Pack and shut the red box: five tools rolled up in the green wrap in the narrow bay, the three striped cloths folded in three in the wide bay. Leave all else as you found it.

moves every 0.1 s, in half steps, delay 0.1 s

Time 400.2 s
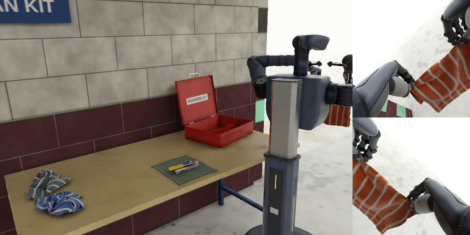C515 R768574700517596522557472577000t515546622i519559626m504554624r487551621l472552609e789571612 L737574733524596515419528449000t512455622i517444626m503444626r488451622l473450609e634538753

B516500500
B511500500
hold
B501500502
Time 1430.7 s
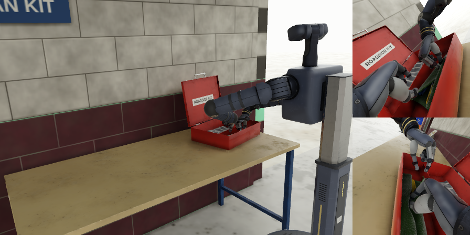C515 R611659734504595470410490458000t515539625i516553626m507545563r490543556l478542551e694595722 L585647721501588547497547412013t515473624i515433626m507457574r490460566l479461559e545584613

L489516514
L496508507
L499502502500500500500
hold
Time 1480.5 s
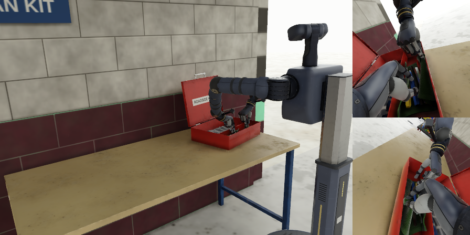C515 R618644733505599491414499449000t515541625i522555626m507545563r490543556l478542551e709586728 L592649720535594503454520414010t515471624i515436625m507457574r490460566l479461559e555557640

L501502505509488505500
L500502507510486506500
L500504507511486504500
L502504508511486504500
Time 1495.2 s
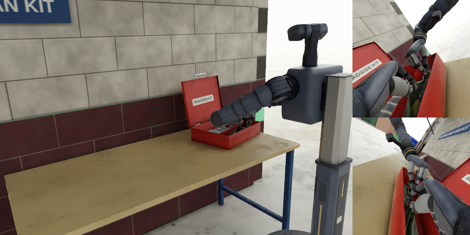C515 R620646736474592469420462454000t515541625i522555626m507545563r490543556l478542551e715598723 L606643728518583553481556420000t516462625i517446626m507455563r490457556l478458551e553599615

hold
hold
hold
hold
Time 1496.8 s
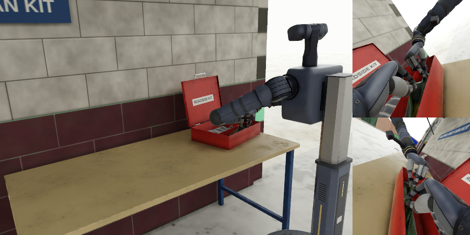C515 R620646736475592469420462454000t515541625i522555626m507545563r490543556l478542551e715598723 L608642726521583552479556420000t516462625i517446626m507455563r490457556l478458551e552597615

hold
L502496497
hold
hold
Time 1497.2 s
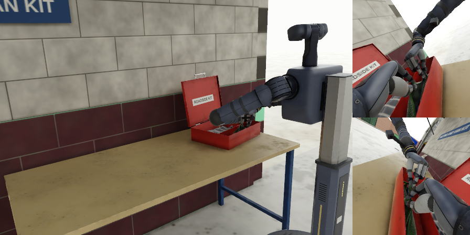C515 R620646736475592469420462454000t515541625i522555626m507545563r490543556l478542551e715598723 L608641726522582552478557420000t516462625i517446626m507455563r490457556l478458551e552597615

hold
hold
L501498498500502500500
L499500497498502499500
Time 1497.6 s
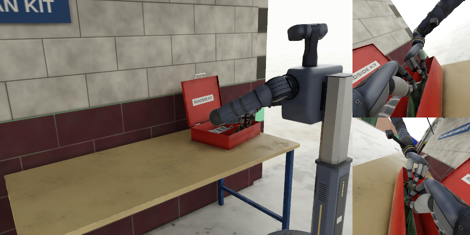C515 R620646736475592469420462454000t515541625i522555626m507545563r490543556l478542551e715598723 L608641726522582552478557420000t516462625i517446626m507455563r490457556l478458551e552597615

L498502496
L497504498497502501500
L497506498
L497504498498502499500
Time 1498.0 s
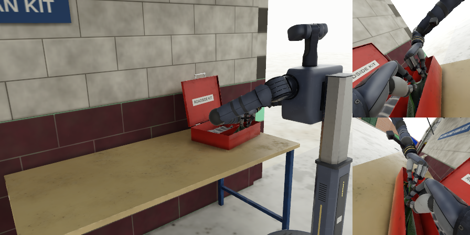C515 R620646736475592469420462454000t515541625i522555626m507545563r490543556l478542551e715598723 L608642726523583551477555420000t516462625i517446626m507455563r490457556l478458551e551596616

L498506496
L497506498497502501500
L497506498
L496504500498502499500
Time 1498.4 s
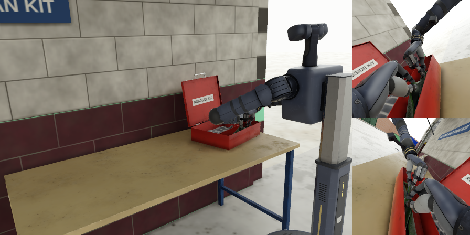C515 R620646736474592469420462454000t515541625i522555626m507545563r490543556l478542551e715598723 L607644725524584549476554419000t516462625i517446626m507455563r490457556l478458551e551595616

L497506498496502500500
L494506499
L496506500497500501500
L496506500
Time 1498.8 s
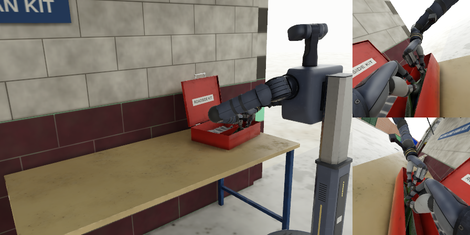C515 R620646736474592469420462454000t515541625i522555626m507545563r490543556l478542551e715598723 L606645725524585547475553419000t516462625i517446626m507455563r490457556l478458551e550593617

L497504501498502499500
L496506500496502500500
L495506501
L495506501497502501500
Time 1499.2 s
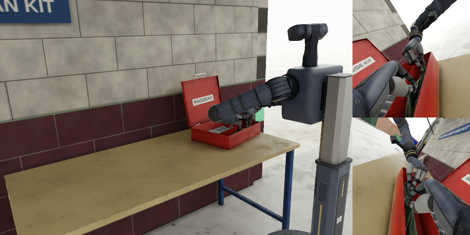C515 R620646736474592469420462454000t515541625i522555626m507545563r490543556l478542551e715598723 L605646725525586545475551418000t516462625i517446626m507455563r490457556l478458551e550591618

L497506501
L497504501497502501500
L498506499
L496504500498500499500
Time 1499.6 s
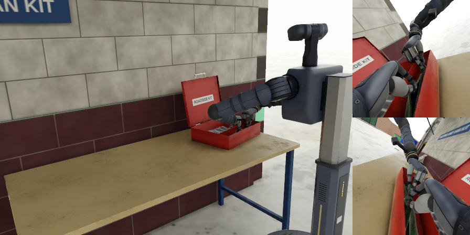C515 R620646736474592469420462454000t515541625i522555626m507545563r490543556l478542551e715598723 L604648726525587543474549417000t516462625i517446626m507455563r490457556l478458551e550590619

L497504501498500499500
hold
L500500500
hold
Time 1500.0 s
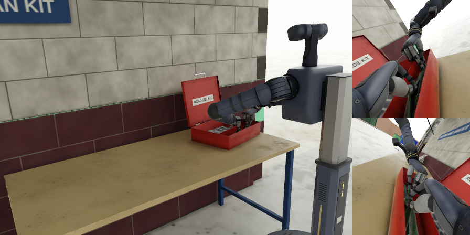C515 R620646736474592469420462454000t515541625i522555626m507545563r490543556l478542551e715598723 L604649726526587542474548417000t516462625i517446626m507455563r490457556l478458551e550589620

hold
hold
L500502500498502499500
hold
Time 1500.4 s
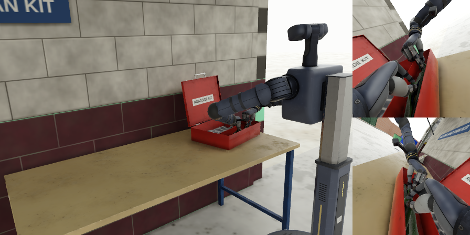C515 R620646736474592469420462454000t515541625i522555626m507545563r490543556l478542551e715598723 L603649726526587542474548416000t516462625i517446626m507455563r490457556l478458551e550589620

L499504502497502501500
L497506501496504500500
L497506501496504500500
L499506502496504500500
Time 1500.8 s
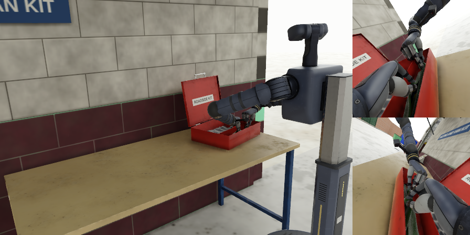C515 R620646736474592469420462454000t515541625i522555626m507545563r490543556l478542551e715598723 L603650726527588540472546416000t516462625i517446626m507455563r490457556l478458551e550587622

L499508502497504498500
L499506502497504498500
L499508502496504500500
L499506502496504500500
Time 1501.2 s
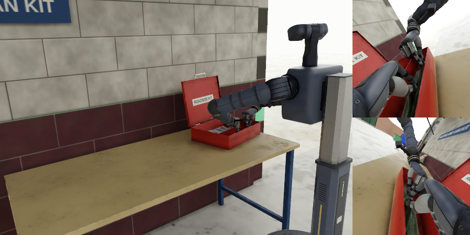C515 R620646736474592469420462454000t515541625i522555626m507545563r490543556l478542551e715598723 L603652726529589536470544415000t516462625i517446626m507455563r490457556l478458551e550585625

L499506502496504500500
L499506502497504498500
L499506502497504498500
L497506501496504500500
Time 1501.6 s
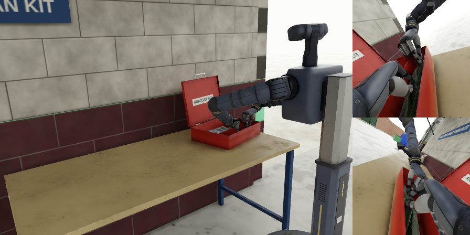C515 R620646736474592469420462454000t515541625i522555626m507545563r490543556l478542551e715598723 L603653727531590532468542415000t516462625i517446626m507455563r490457556l478458551e551583628

L499506502496504500500
L499506502
L500504500498502499500
L500504500498502499500
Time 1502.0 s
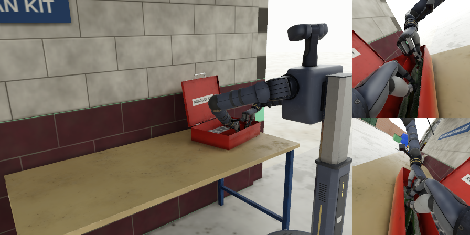C515 R620646736474592469420462454000t515541625i522555626m507545563r490543556l478542551e715598723 L602655727532590529466540415000t516462625i517446626m507455563r490457556l478458551e552581630

hold
hold
hold
hold
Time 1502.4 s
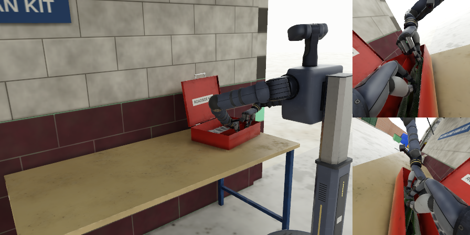C515 R620646736474592469420462454000t515541625i522555626m507545563r490543556l478542551e715598723 L602655727533590528465539415000t516462625i517446626m507455563r490457556l478458551e553581631

hold
hold
L501500498498502499500
L504502498497504498500
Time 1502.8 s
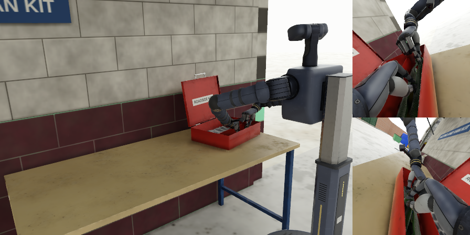C515 R620646736474592469420462454000t515541625i522555626m507545563r490543556l478542551e715598723 L602655727533590528465539415000t516462625i517446626m507455563r490457556l478458551e553581631

L507502497494506499500
L507502497494506499500
L504502498495506497500
L505504496495506497500
